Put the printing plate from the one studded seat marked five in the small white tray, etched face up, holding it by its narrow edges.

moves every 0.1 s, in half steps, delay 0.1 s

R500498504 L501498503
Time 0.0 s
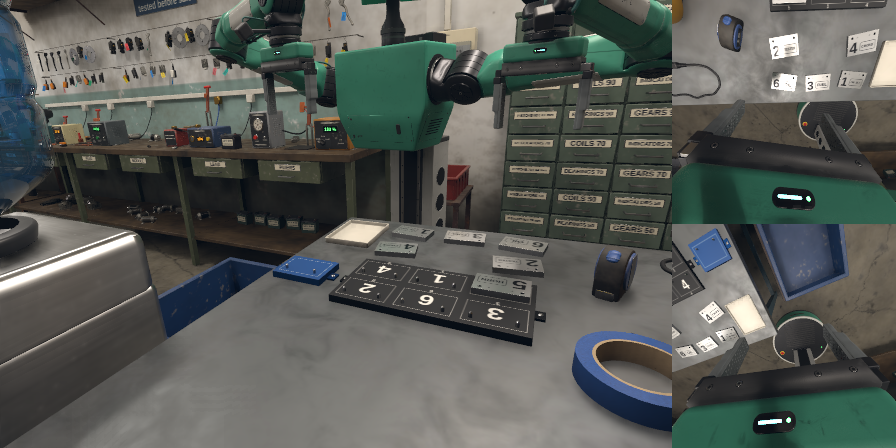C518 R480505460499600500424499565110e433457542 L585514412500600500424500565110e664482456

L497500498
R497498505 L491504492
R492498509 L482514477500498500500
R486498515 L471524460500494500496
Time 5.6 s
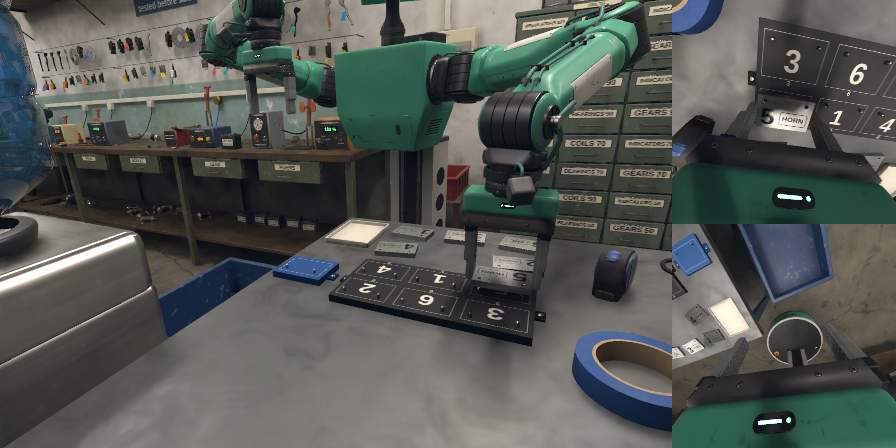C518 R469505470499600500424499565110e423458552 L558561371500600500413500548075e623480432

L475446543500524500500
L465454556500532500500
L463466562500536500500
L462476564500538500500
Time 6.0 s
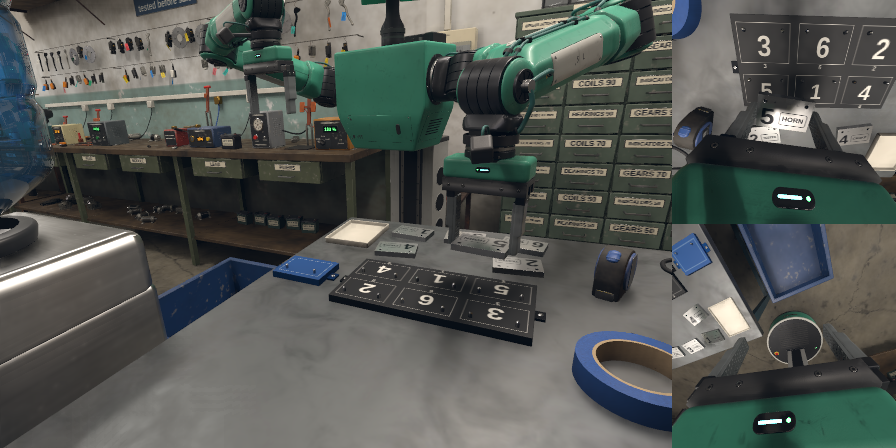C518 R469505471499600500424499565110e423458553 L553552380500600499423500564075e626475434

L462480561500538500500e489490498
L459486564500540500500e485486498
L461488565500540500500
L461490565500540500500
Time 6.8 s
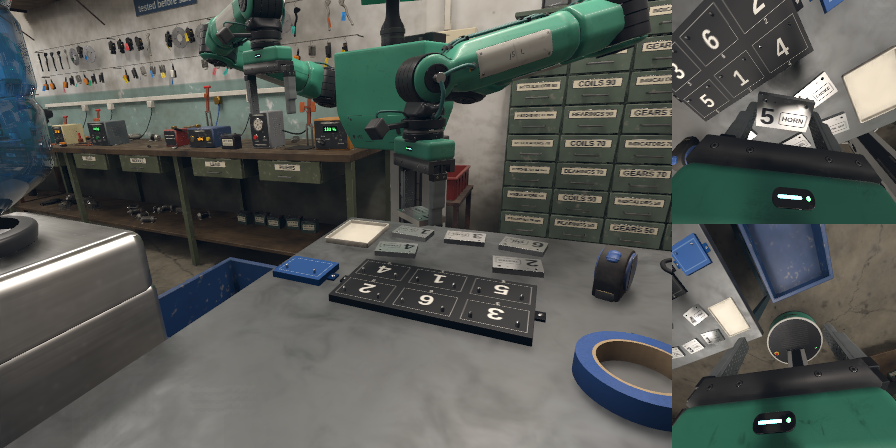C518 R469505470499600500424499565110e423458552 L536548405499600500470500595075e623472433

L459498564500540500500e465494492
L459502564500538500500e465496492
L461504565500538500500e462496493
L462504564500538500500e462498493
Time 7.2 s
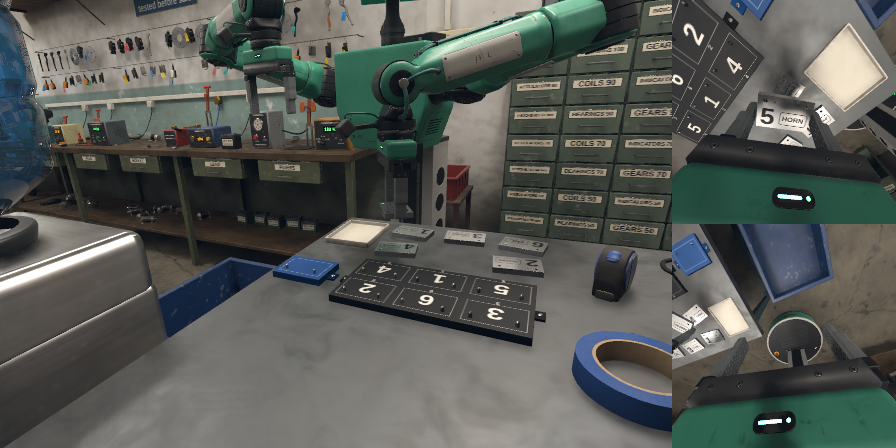C518 R469505471499600500424499565110e423458552 L527549419500600500499500600075e617471432

L462506564500540500500e458500492
L462510564500540500500e455500493
L461512563500538500500e450504492
L462516561500536500500e448506493
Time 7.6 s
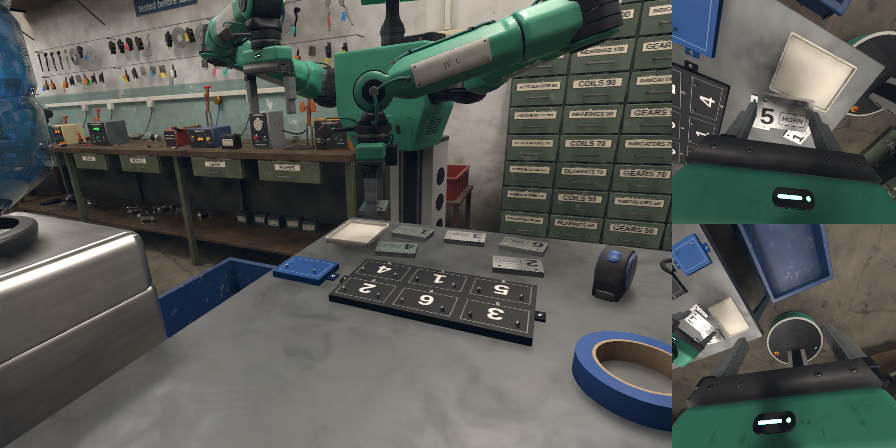C518 R469505471499600500424499565110e423458552 L519551431500600500528500596075e609470431

L467520557502532501500e451506495
L474520545501520503500e462504497
L482516529499510502500e471506498
L492508516
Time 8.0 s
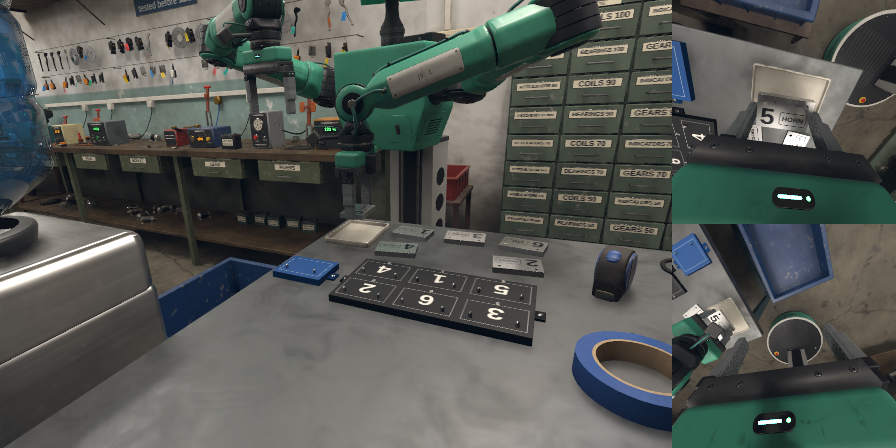C518 R469505471499600500424499565110e423458552 L512556441499600500546500589075e600471429

hold
hold
hold
L502504501
L504514500
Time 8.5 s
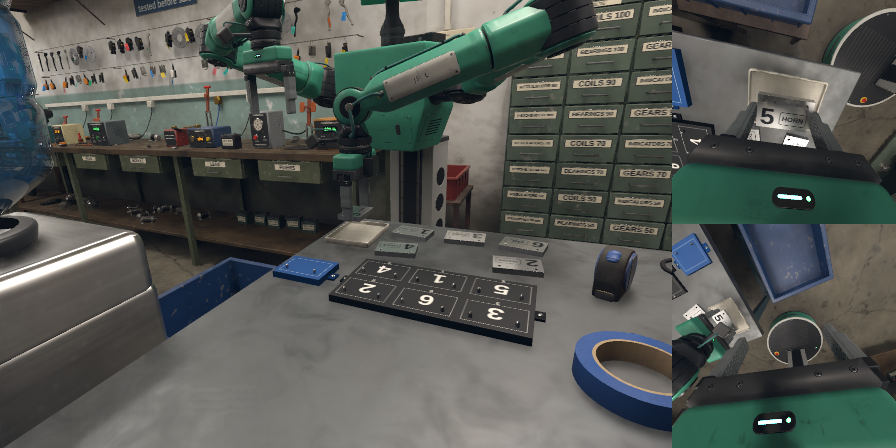C518 R469505470499600500424499565110e423458552 L511557443499600500547500589075e598471429

L506528502501500498500
L504534500
L502530504
L501520503
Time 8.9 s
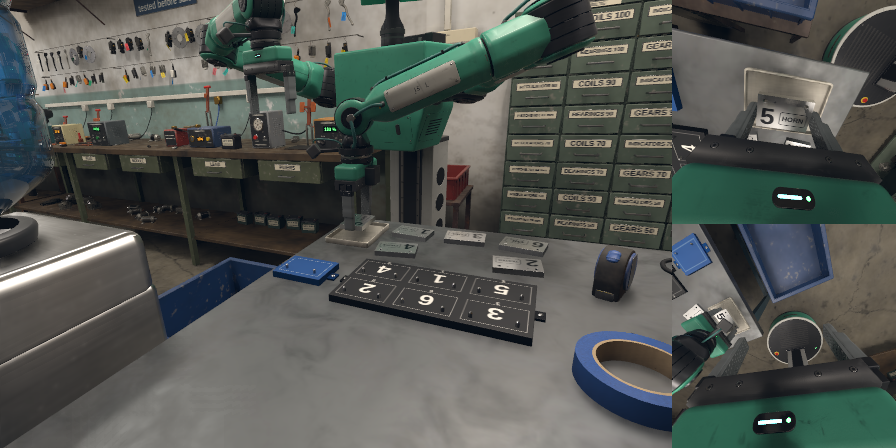C518 R469505471499600500424499565110e423458552 L512563442500600501547499589075e598475429

L501512503
L501508503
hold
hold
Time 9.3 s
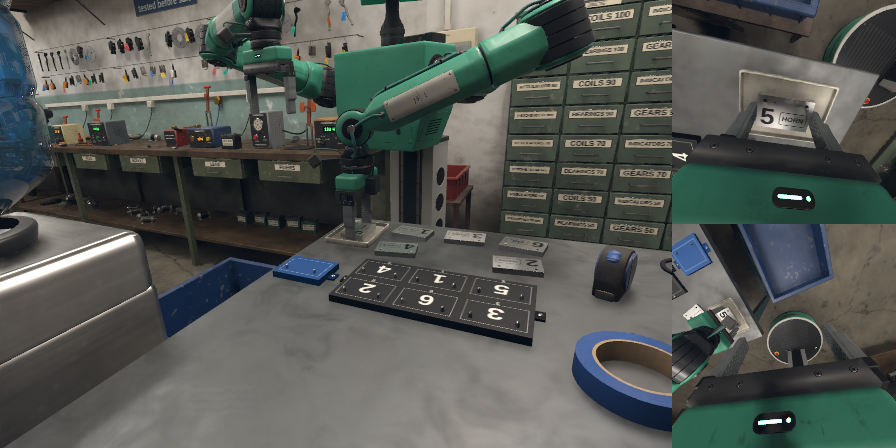C518 R469505471499600500424499565110e423458552 L512567442500600501547499589075e597477428

hold
L501498503500500500512
hold
hold
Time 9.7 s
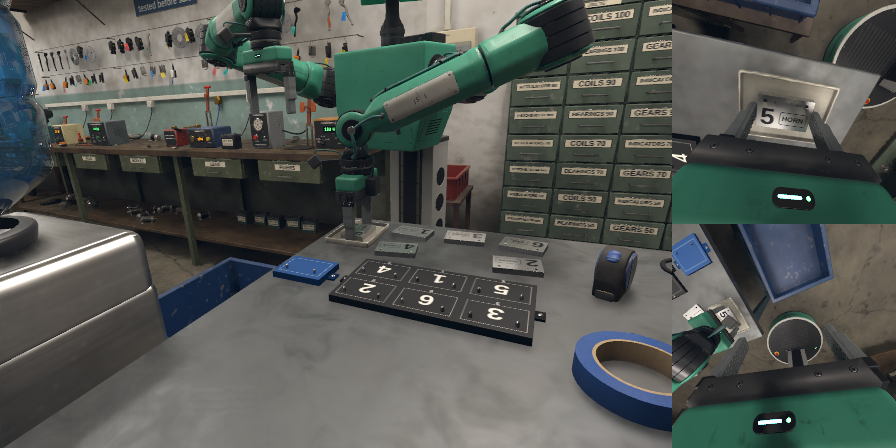C518 R469505471499600500424499565110e423458552 L512568442500600501547500589086e597477428

hold
L499494502
L501486503
L501470503
L502452501e505478503
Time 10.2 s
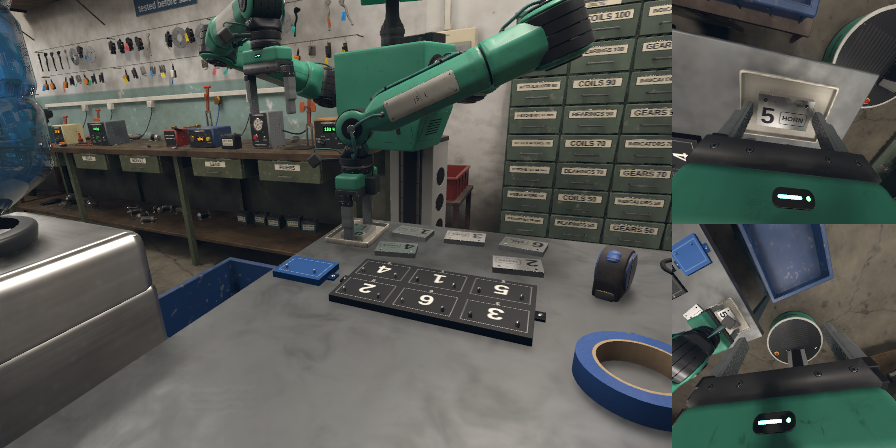C518 R469505470499600500424499565110e423458552 L512566442500600501547499589087e597476428

L509436501500500500514e516470505
L521422497e531468508
L530424493500500500517e541470509
L534434491
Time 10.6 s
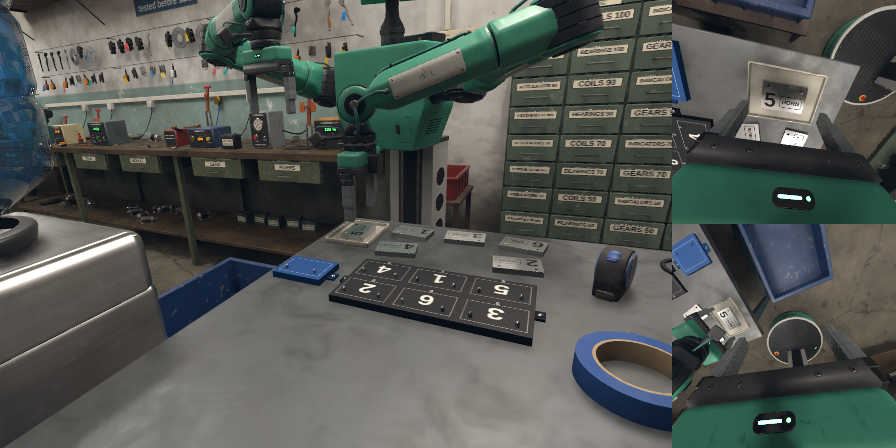C518 R469505471499600500424499565110e423458552 L514554442500600501546499589101e602470430

L531452491
L523468493498500499500
L513482499
hold
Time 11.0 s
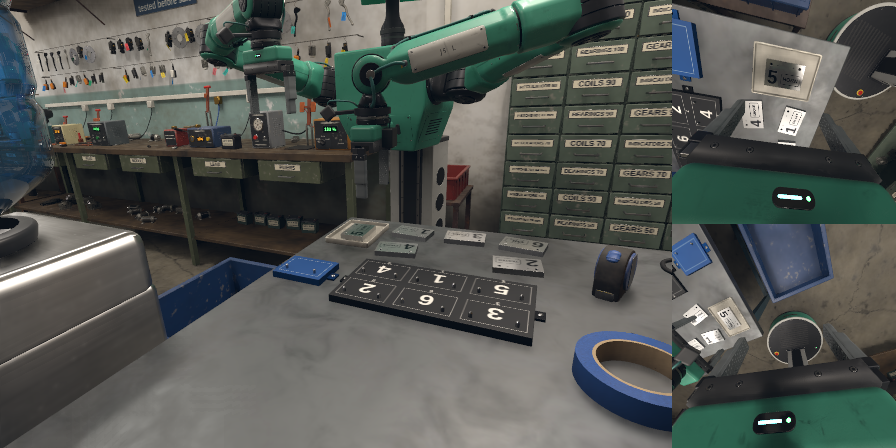C518 R469505471499600500424499565110e423458552 L521543439500600500546500589110e611467432

hold
hold
hold
hold
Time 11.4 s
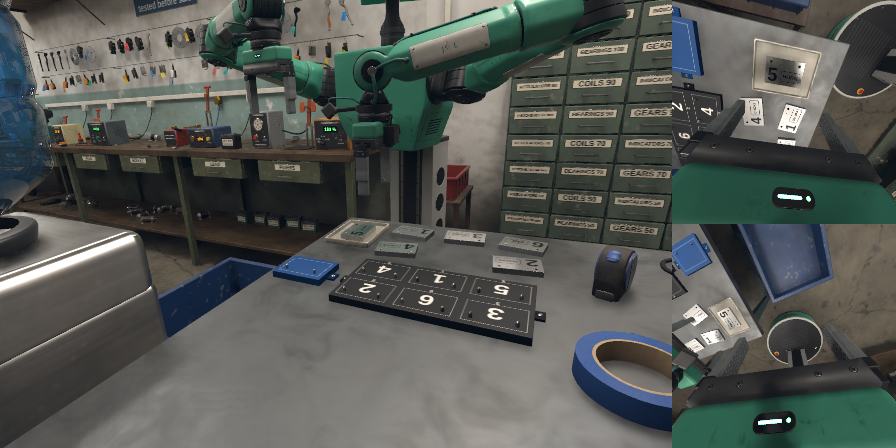C518 R469505471499600500424499565110e423458552 L521543439500600500546500589110e611467432

hold
hold
hold
L501498503
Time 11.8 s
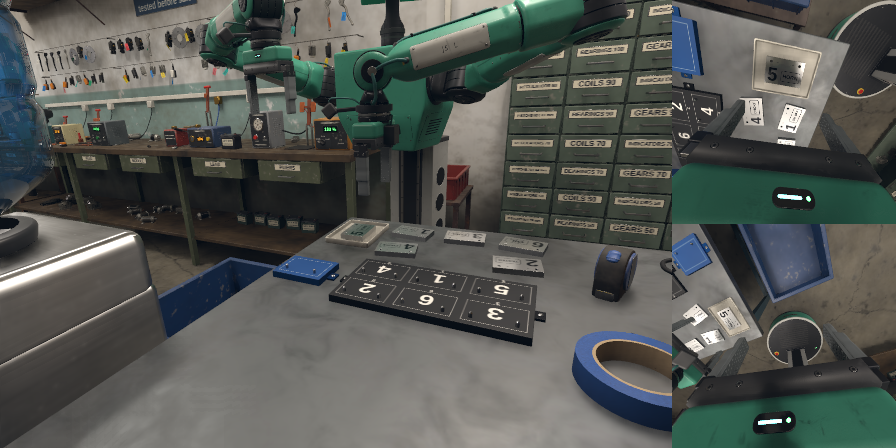C518 R469505471499600500424499565110e423458552 L521543439500600500546500589110e611467432

done
